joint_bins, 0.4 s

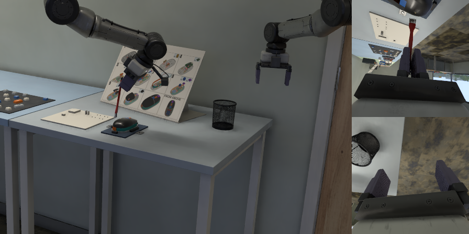R joints -57 7 2 133 5 -76 29, 54 -265 197, 0 -1 -100, -43 -90 1, 94. L joints 13 46 -96 120 -9 -102 -33, 154 253 167, 32 44 -84, -81 58 0, 8. Torso joints 701. Base. Camera -1479 734 542, 89 -37 -27, -36 -93 6

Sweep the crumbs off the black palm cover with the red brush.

128 128 128 128 128 128 128 255 120 113 123 114 115 116 134 0 128 128 128 128
